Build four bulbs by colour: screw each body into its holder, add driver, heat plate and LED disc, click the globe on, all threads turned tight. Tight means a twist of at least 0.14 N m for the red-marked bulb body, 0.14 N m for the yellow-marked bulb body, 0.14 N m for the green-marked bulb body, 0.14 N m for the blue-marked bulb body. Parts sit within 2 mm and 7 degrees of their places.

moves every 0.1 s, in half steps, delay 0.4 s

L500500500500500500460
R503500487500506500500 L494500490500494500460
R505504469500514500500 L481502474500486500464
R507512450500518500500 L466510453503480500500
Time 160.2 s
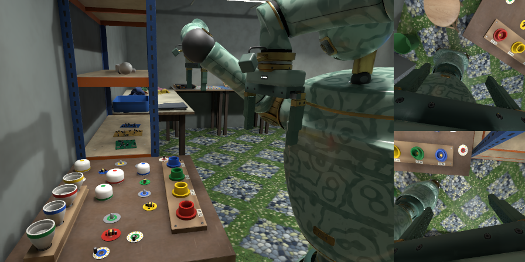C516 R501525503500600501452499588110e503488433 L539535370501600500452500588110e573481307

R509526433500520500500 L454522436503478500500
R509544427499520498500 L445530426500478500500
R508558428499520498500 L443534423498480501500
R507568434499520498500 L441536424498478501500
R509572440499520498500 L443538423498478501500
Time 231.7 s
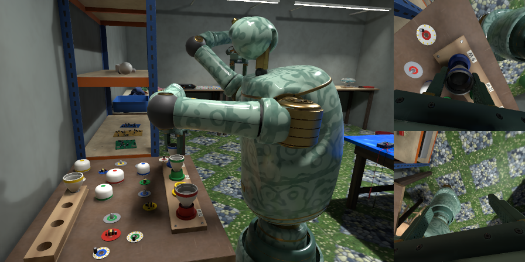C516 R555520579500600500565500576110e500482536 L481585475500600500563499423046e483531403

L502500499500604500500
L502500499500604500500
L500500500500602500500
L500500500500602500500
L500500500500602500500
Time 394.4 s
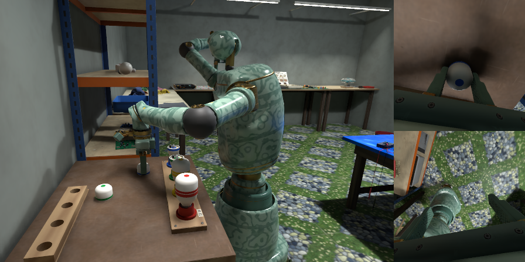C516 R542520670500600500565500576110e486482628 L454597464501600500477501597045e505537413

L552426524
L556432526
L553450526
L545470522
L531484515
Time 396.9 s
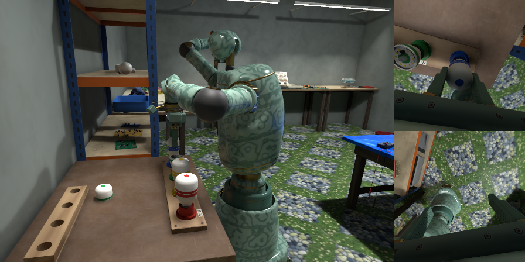C516 R542520670500600500565500576110e486482628 L481577475500600500477500597045e511526409

hold
L500528497
hold
hold
L500520497
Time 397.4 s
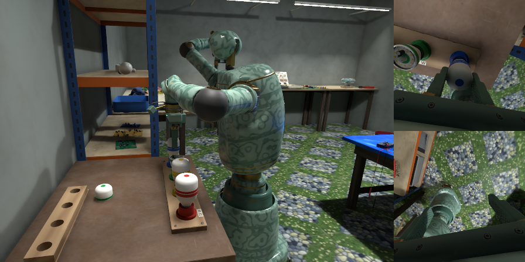C516 R542520670500600500565500576110e486482628 L481577475500600500477501597045e511526409

L502510499
L502502499
L502496499
hold
L500494500
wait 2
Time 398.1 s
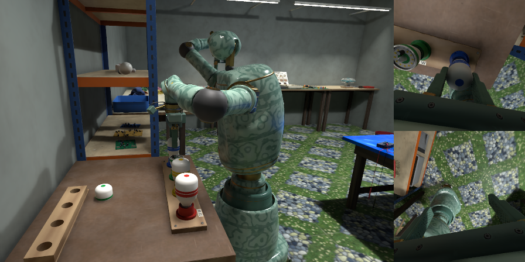C516 R542520670500600500565500576110e486482628 L481577475501600500477500597045e511526409

L502496499500500500513
hold
L502486499
L500476500
L500464500
L499460498
L487462485
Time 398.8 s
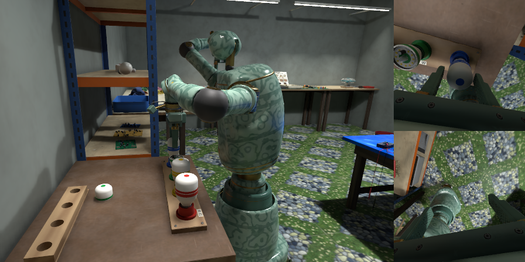C516 R542520670500600500565500576110e486482628 L481575475500600500477500597058e511525409

L472468466499500498508
L455486446
L441504432
L434516425
L433522420
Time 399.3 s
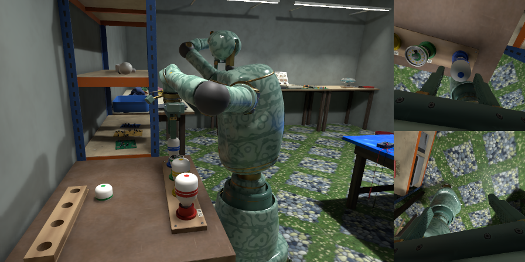C516 R542520670500600500565500576110e486482628 L476566470501600500477501597066e513521409

L434526422
L436530423
L434532425
L434536425
L435538426
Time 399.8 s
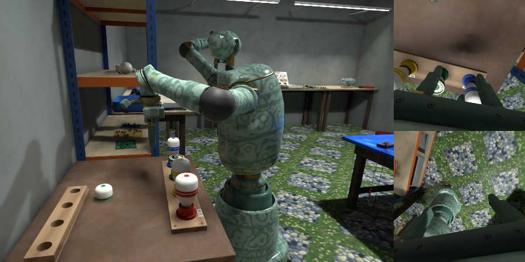C516 R542520670500600500565500576110e486482628 L458571449502600500477501597066e516526407

L435542426
L439544431
L446544439
L456540451
L469532466
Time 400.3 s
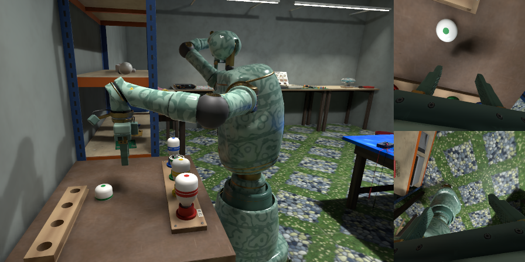C516 R542520670500600500565500576110e486482628 L442580431502600500477500597066e510531410

L485518482
L496506495
hold
hold
L500510500
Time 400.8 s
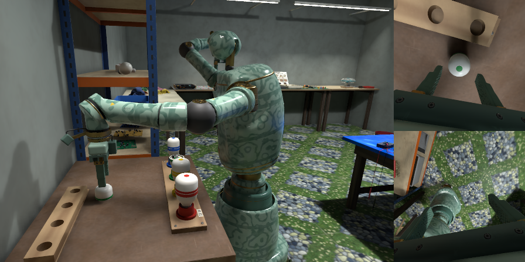C516 R541520670500600500565500576110e486482628 L433589420502600500477501597066e504535414

L498520501
L500528503
L501530502
L500528500
L500526500
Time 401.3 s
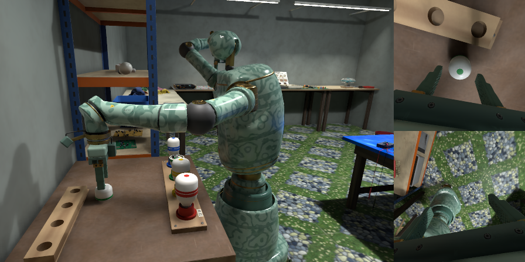C516 R542520670500600500565500576110e486482628 L432592420502600499477501597066e504536414

L500520500
L503514500
L503506500
hold
L500500500
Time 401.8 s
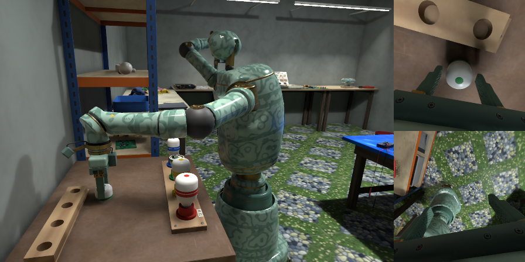C516 R542520670500600500565500576110e486482628 L432599420502600499477501597066e503539414

L500500500500500500476
L500498500
hold
hold
L504488502501500502492
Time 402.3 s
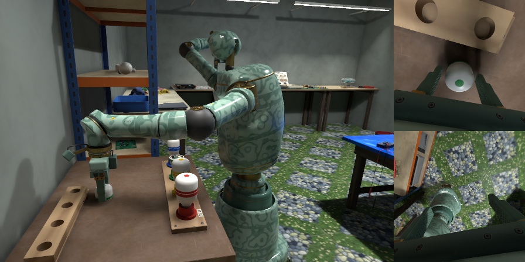C516 R542520670500600500565500576110e486482628 L432600420502600499477501597050e504539414

L509470505
L524452513500500500500
L543440524
L558436532
L569440539
L576446543
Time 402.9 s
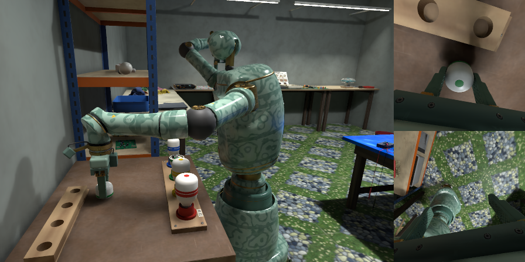C516 R542520670500600500565500576110e486482628 L435594421501600500477501597050e506537412

L580452545
L581456547
L584458547
L584464547
L580470545
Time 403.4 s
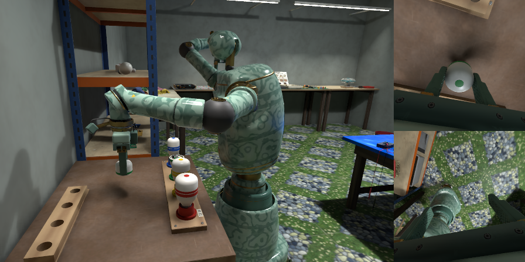C516 R542520670500600500565500576110e486482628 L451580430500600499477501597050e520531406

L572478542
L555488532
L535496520
L516498510
hold
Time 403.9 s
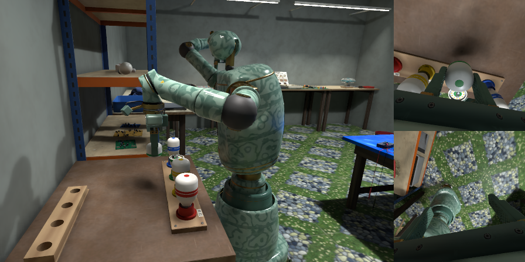C516 R542520670500600500565500576110e486482628 L472570442500600499477501597050e532528402

hold
hold
L519504505
L538510508
L539514509
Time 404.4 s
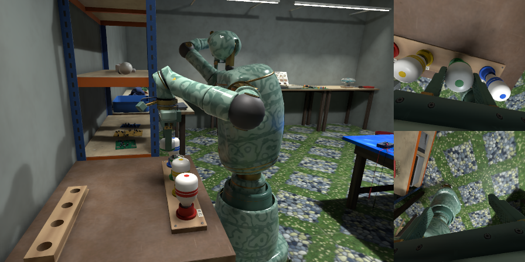C516 R542520670500600500565500576110e486482628 L478569446501600500477501597050e533528402

L529518507
L514520504
L506522500
L502518499
L500512500
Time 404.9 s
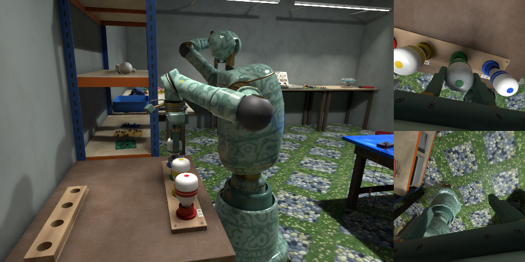C516 R542520670500600500565500576110e486482628 L486572448501600499477501597050e539529401

L501508502
L501506502
L500510500
L500512500
L500516500
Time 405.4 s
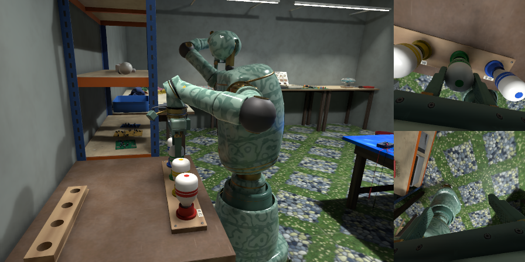C516 R542520670500600500565500576110e486482628 L486577448501600500477501597050e540530401

L500522500
L500524500
L500526500
hold
hold
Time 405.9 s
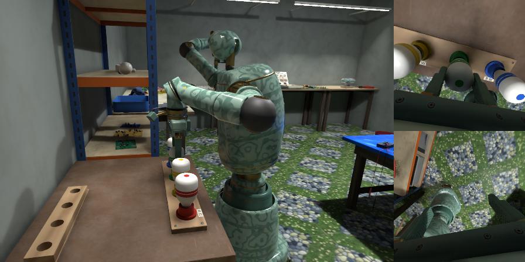C516 R542520670500600500565500576110e486482628 L486578448500600499477501597050e540530401

hold
L501514502
L501508502
L501502502
L501496502
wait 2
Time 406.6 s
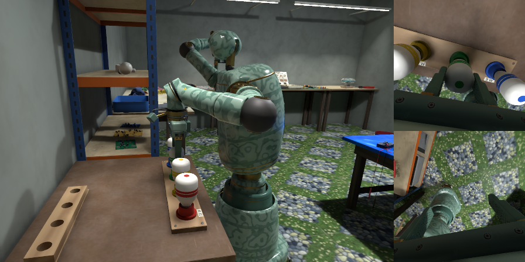C516 R542520670500600500565500576110e486482628 L486578448500600499477501597050e541530401

L501494502
hold
L501496502502500499512
hold
hold
L500490500
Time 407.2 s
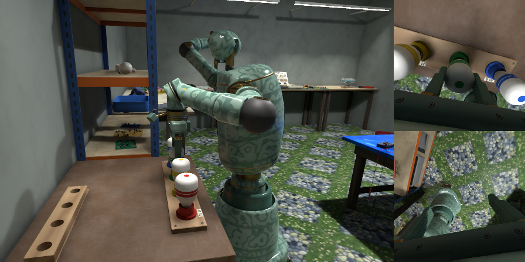C516 R542520670500600500565500576110e486482628 L486578448500600499477501597050e541530401

L500476500
L500464500
L500458500
L493452498
L479450494499500498538
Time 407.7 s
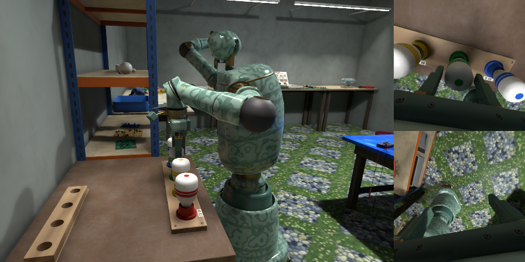C516 R542520670500600500565500576110e486482628 L486574448501600500477500597062e540530401

L455446490
Re501500502 L437448487e444478511
L429456487
L427466485
L439482486
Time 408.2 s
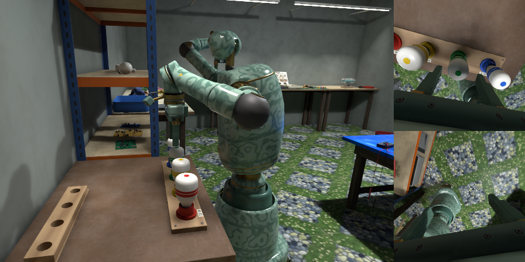C516 R542520670500600500565500576110e486482628 L479561447501600500477501597100e533527402

L455494490
L478498495
hold
hold
hold
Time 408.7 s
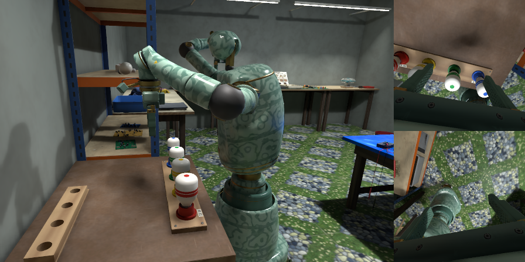C516 R542520670500600500565500576110e486482628 L464555443502600500477501597100e520523406

L500500500
hold
hold
hold
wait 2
L502500499
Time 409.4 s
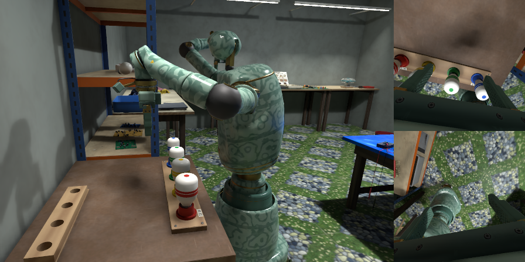C516 R542520670500600500565500576110e486482628 L463555443501600499477501597100e519523406

hold
hold
hold
hold
hold
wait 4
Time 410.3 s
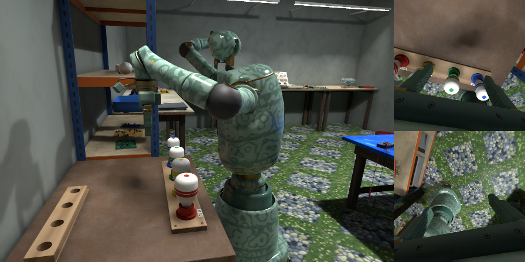C516 R542520670500600500565500576110e486482628 L463555443501600499477501597100e519523406

done
